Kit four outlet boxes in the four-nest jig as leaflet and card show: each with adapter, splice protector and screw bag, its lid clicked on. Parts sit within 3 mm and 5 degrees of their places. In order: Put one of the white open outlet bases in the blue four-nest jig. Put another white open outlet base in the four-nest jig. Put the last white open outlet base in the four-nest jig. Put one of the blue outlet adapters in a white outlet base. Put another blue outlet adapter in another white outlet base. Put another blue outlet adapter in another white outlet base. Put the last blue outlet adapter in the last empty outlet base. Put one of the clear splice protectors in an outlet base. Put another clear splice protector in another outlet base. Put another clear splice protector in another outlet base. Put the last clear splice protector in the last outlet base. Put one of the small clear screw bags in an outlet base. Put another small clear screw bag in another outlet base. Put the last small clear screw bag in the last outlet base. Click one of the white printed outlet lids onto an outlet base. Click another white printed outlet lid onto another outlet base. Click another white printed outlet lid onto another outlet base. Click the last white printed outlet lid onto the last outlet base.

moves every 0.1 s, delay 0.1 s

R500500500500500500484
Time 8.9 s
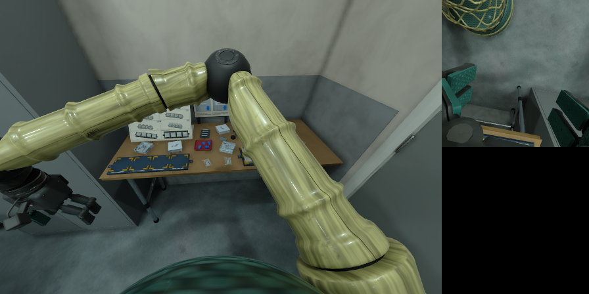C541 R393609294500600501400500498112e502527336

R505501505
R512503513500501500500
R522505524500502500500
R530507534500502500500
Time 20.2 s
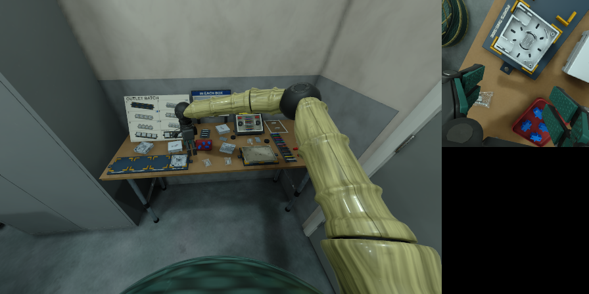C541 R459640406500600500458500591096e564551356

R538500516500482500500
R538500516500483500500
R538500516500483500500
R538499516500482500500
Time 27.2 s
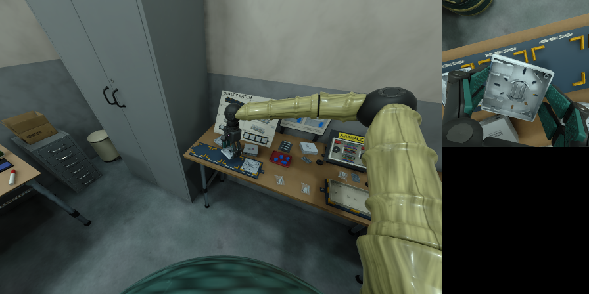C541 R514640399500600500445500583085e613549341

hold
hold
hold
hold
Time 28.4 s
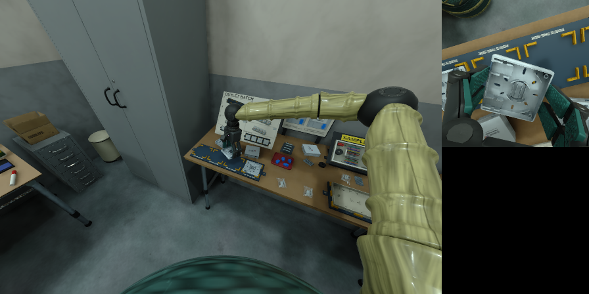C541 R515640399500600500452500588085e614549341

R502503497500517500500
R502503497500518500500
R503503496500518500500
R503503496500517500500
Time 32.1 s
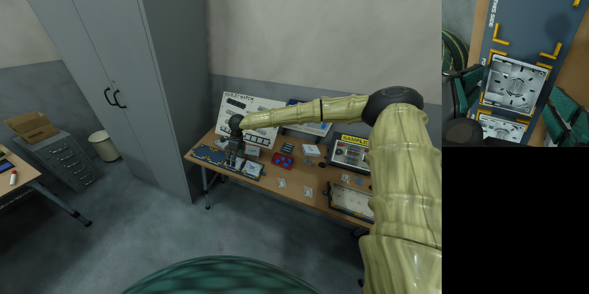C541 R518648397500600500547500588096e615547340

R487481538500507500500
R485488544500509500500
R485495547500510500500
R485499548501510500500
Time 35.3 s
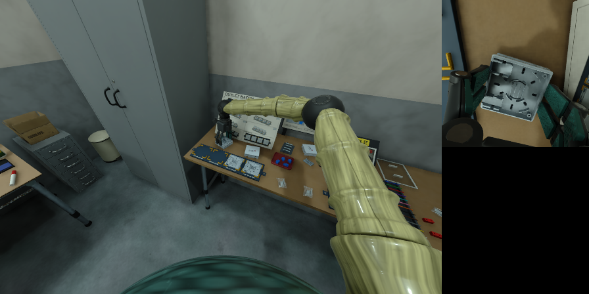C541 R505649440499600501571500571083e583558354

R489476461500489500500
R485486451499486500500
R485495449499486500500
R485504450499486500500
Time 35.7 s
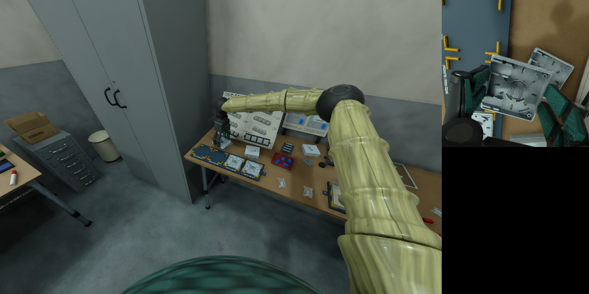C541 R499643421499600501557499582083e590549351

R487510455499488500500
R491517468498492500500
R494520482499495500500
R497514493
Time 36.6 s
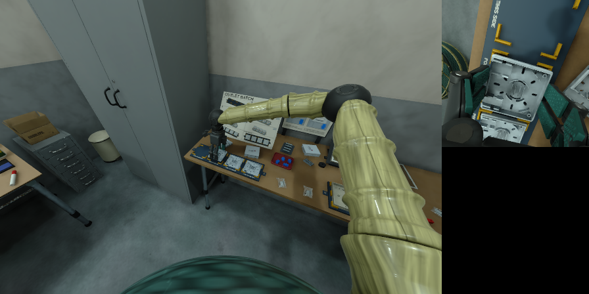C541 R495650407499600500545500589083e592550350

R500509500
R500510500
R500508500
R500504500
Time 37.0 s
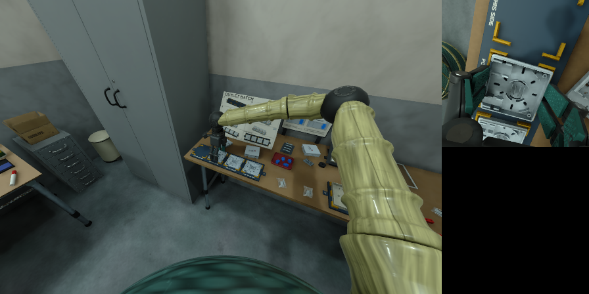C541 R495653407499600500545500589083e592552351

hold
hold
R500502500500500500513
hold
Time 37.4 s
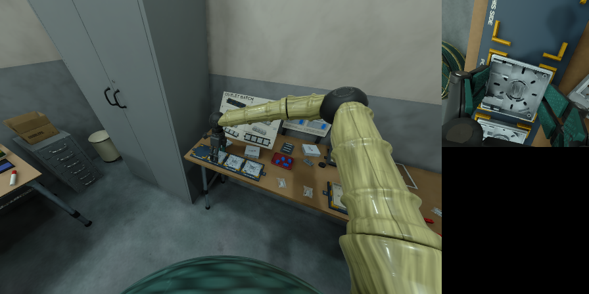C541 R495654407499600499545501589083e592552351

hold
hold
hold
hold
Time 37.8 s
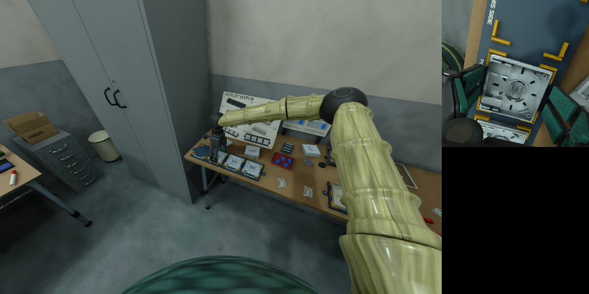C541 R495654407499600500545501589096e592552351

hold
R500490501
R501480503
R504474514500504500500
R507475527500508500500
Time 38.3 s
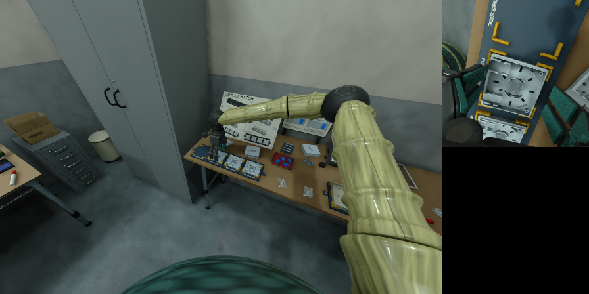C541 R495649408499600500546500589096e592549350

R510483539500510500500
R512492544500512499500
R513499545500513499500
R513504543501512500500
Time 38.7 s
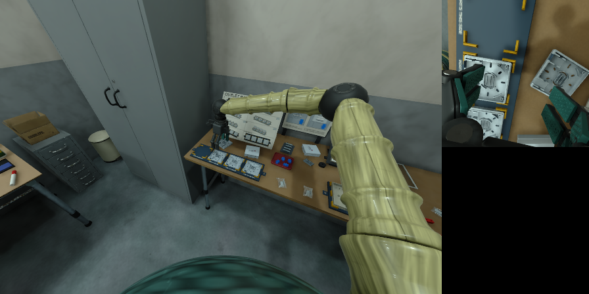C541 R500642425500600499559501580096e588551352

R512512538501510500500
R509518531501509499500
R505522520501506499500
R502520509
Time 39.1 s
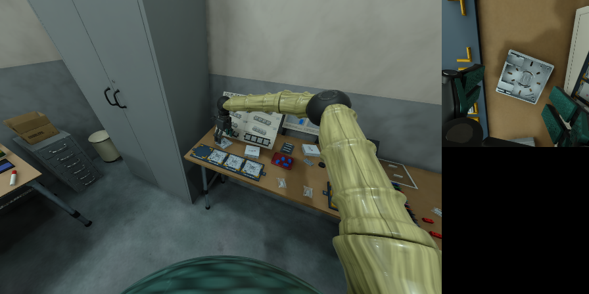C541 R505648440500600499571501571096e582558355

R501512502501501500500
hold
hold
hold
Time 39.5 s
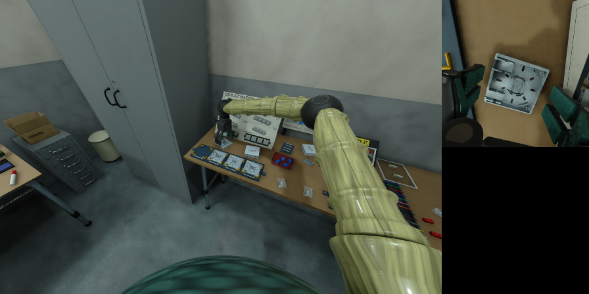C541 R505652441500600500572500570096e581560355

hold
R500506500500501500500
R500512500
R500513500500501500500
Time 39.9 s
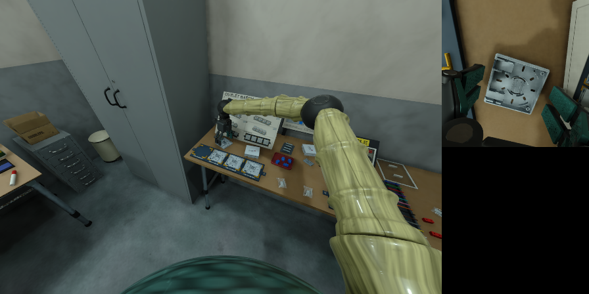C541 R505654441500600500572500569096e581561355

R500508500
R500503499
hold
hold
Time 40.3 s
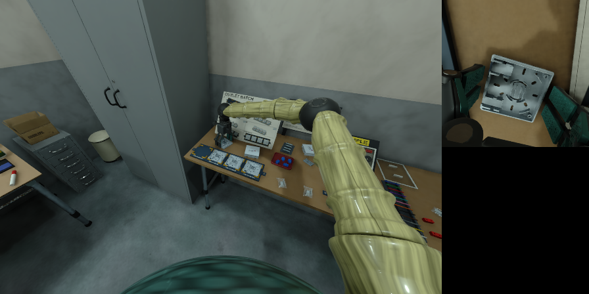C541 R505657441500600500573500569096e581562356

R500500500500500500482
hold
hold
hold
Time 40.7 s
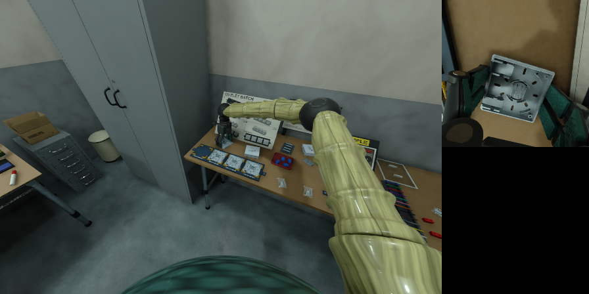C541 R505657441500600500573500569085e581562355

hold
hold
R499488500500500500490
R496476498500499500500
R487468491500496500500
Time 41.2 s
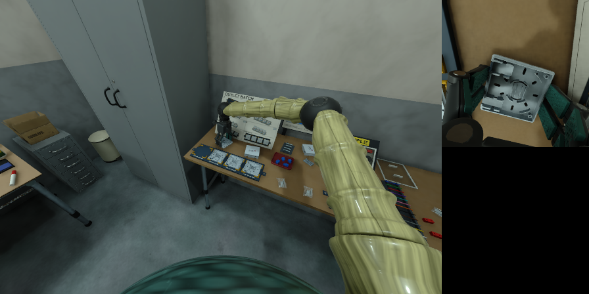C541 R504652441500600500572500569085e581559355

R475469483500493500500
R464476477500490500500
R458487473499488500500
R456496471499487500500
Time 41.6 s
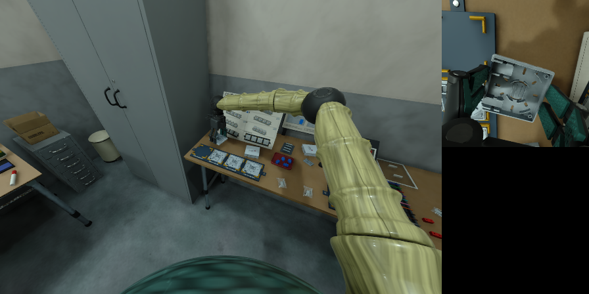C541 R491642432500600500562500579085e577553355

R457502472500487500500
R461508474500488500500
R466514478500490500500
R477519485500494501500
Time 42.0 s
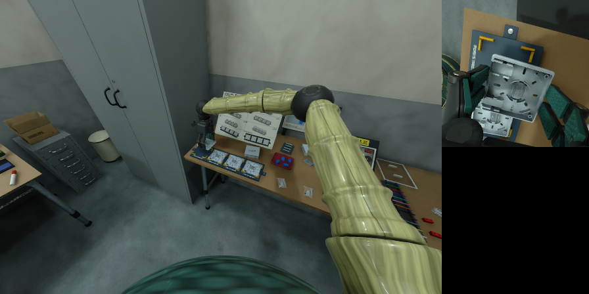C541 R474645421500600500547500588085e569553356

R488520492500497501500
R496512497
R499504499500499500500
hold
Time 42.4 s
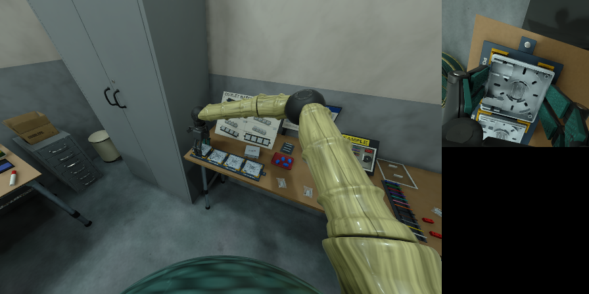C541 R471651419500600500544500590085e567556357

hold
R500504499
R500508499500501500500
R500510500
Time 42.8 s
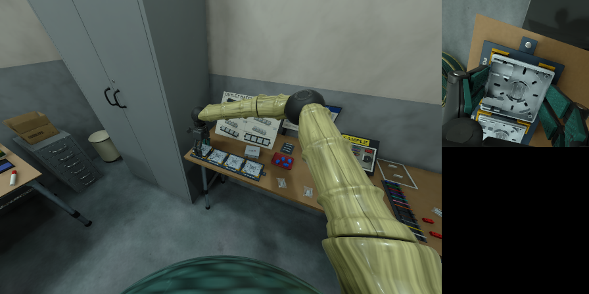C541 R471653418500600500545500589085e567557357

R500507500
hold
R499502500
hold
hold
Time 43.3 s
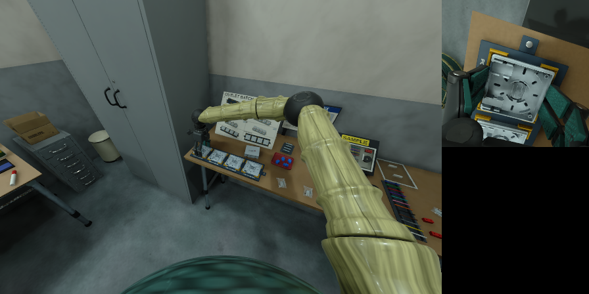C541 R471654419500600501545500589085e567558357

R500502500499500500511
hold
hold
hold
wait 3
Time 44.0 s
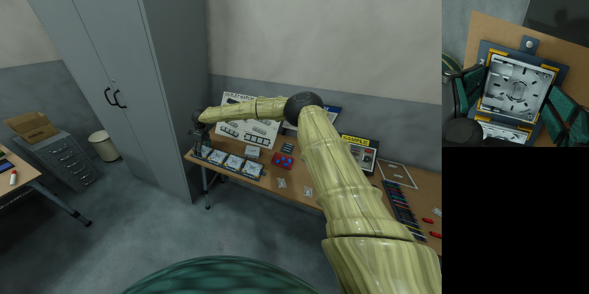C541 R471655418500600500545500589096e567558357

hold
hold
hold
R500488500
R503476499500499500500
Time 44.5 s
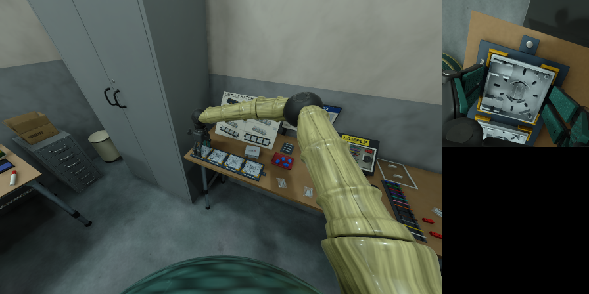C541 R471655418500600500545500589096e567557357

R514467498500495499500
R527467495500492498460
R540474494499489498460
R547484492498486498460
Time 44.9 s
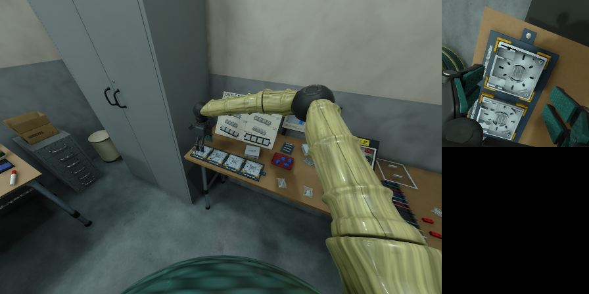C541 R479641417501600500537499593084e577549354

R552493492499484497460
R554498492499484497468
R553500492499484497500
R553500492499484497500
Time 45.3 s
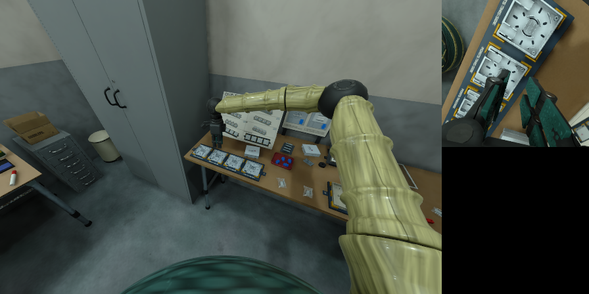C541 R501638414505600500515500599020e595546348

R553500491499484497500
R553500491499484497500e541501482
R553500492500484497500e540502481
R553500492500484496500e539500479
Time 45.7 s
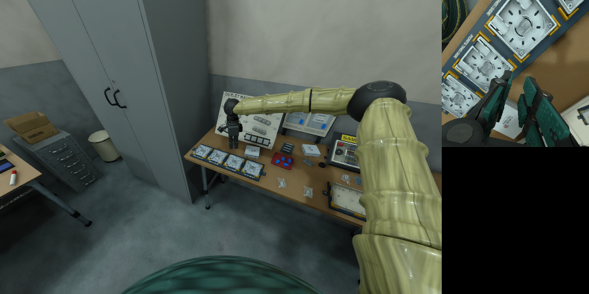C541 R524638410508600501491500600020e614546340

R553499492500484496500
R553500492500484497500
R552500492501485497500
R553500492501484497500
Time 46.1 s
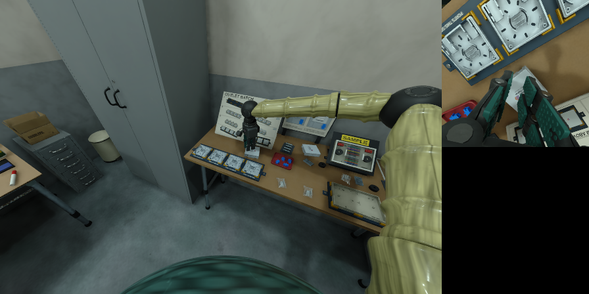C541 R547639407512599504468500595020e630546330

R552499492501484497500
R552500491501484497500
R550502492501485497500e534507469
R548506493501486498500e532511470
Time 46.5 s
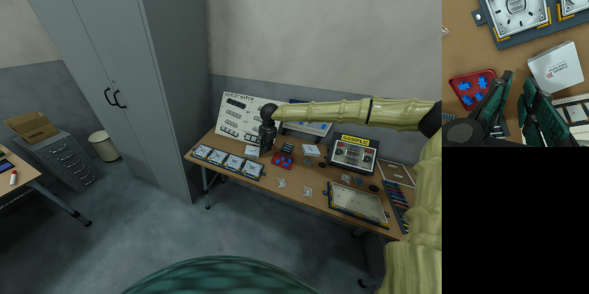C541 R569639403514598510446500584020e646548316

R542513494501488498500e527513474
R534518495501490498500
R521521496501493498500
R510520498
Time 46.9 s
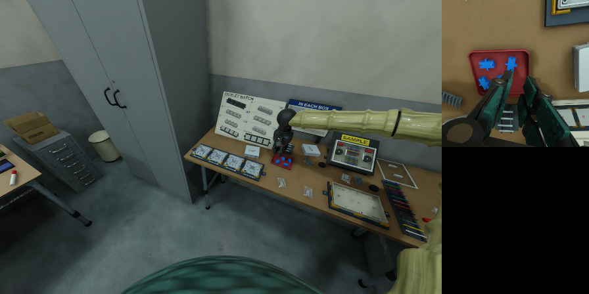C541 R586645401515598514433500574020e654553308

R503513499
R500504500500500500500
hold
hold
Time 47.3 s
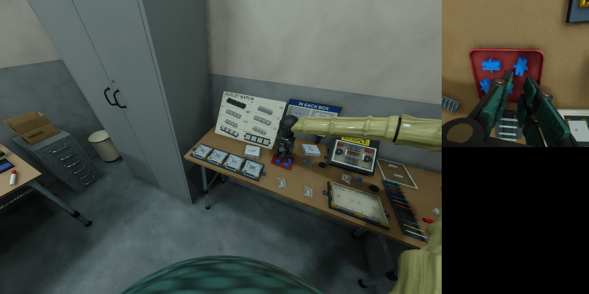C541 R588649400515598514431500573020e655554308

hold
R499499500
hold
R498499500
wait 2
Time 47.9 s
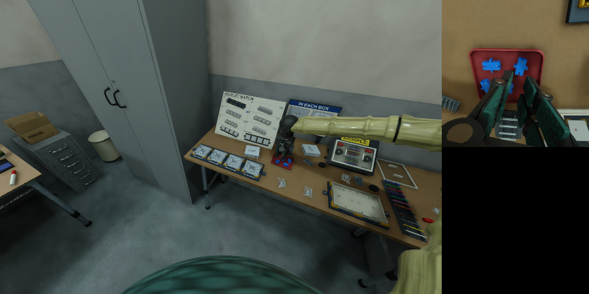C541 R587649401515598514431500573020e655554308

R500499500
R500499500500499500500
R500501500500497500500
R499504500500496500500
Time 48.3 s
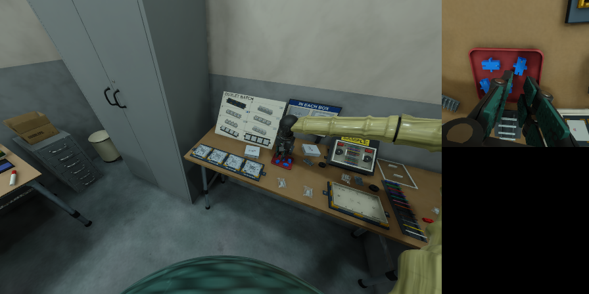C541 R587649401515598514430500571020e655554308

R499506500500496500500
R499506500501496500500
R499506500
R499506500500499500500
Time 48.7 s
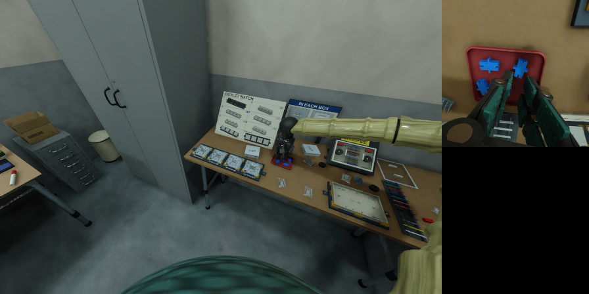C541 R587652401514598516426500568020e655555308

hold
hold
R500499499
R500499499500500500488
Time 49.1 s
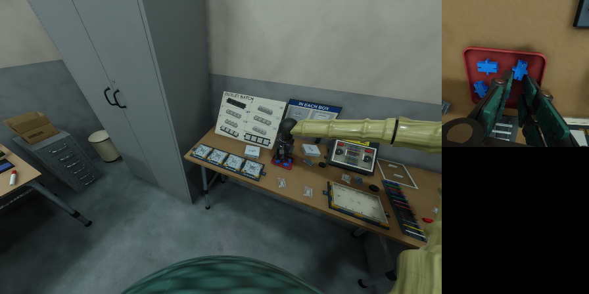C541 R587653401514598515426500567020e655556308

hold
hold
hold
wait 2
R498490499
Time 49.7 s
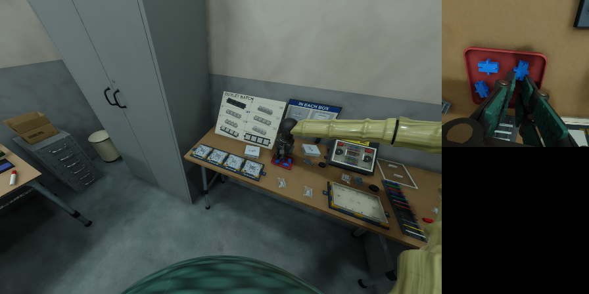C541 R587653401514598515426500567012e655556308

R495479497500499500500
R483474491500497500500
R470476484500494500500
R461484479500492499500e493492506
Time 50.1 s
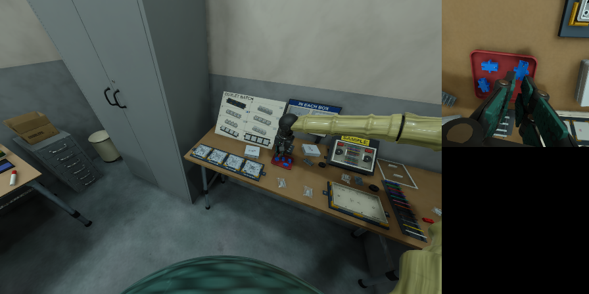C541 R580644397513598516423500564012e654551307

R457491476500492500500e491494509
R456498476499492500500e489495512
R456500476499491500500
R458503477500491500500
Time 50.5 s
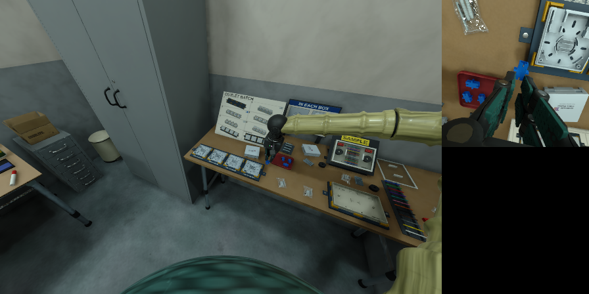C541 R562642387512598518416501554012e649549312

R463505480500493501500
R472509484499495501500
R482511490499496501500
R491508495
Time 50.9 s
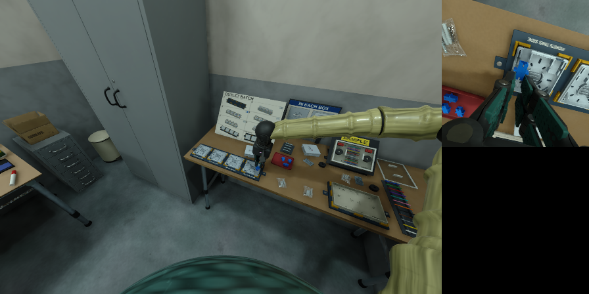C541 R550645380510598518411500546012e644548318

hold
hold
hold
R500505500
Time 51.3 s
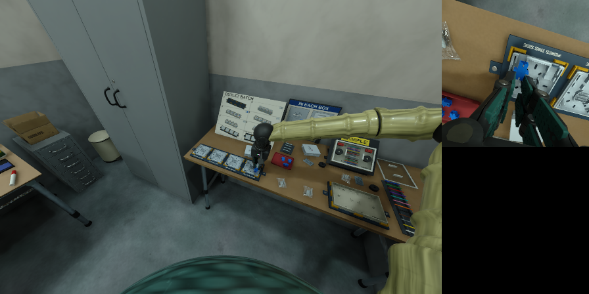C541 R549646380509598518411500546012e644548318

R500509499500501500500
R500509499
R500506500
R500505500
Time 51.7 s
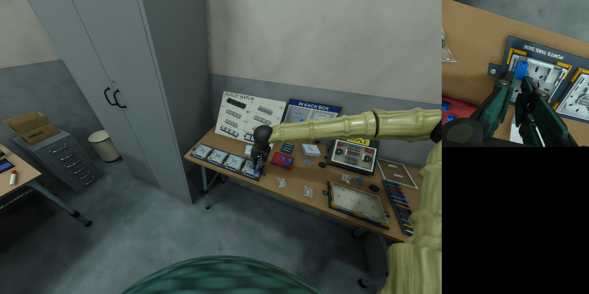C541 R549648380509598518411500546012e644549319

hold
hold
hold
R500500500
R500497500
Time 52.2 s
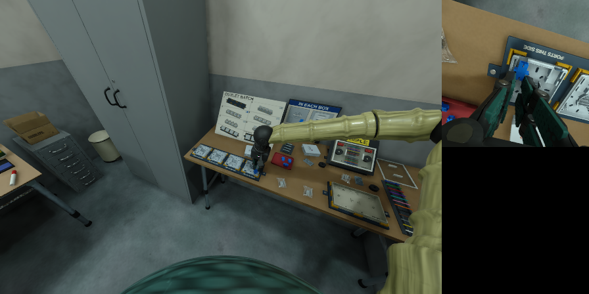C541 R549649380509598518411500546012e644549319

R500497500
hold
hold
hold
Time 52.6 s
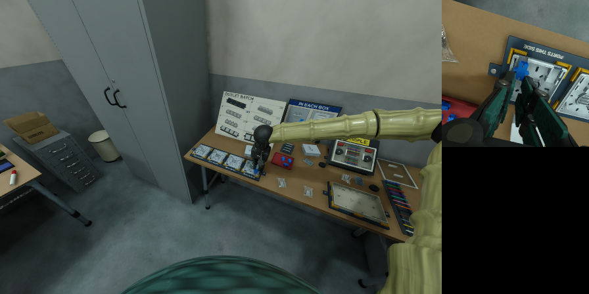C541 R549648379509598518411500547012e644549318

R500500500500499500500
R499501500500498500500
R499504500
R499505500e500505502
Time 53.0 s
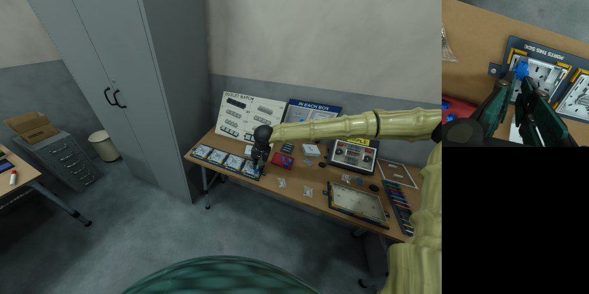C541 R549649380509598518411500545012e644549319

R500504500e501505501
hold
hold
R500500500
R500497500
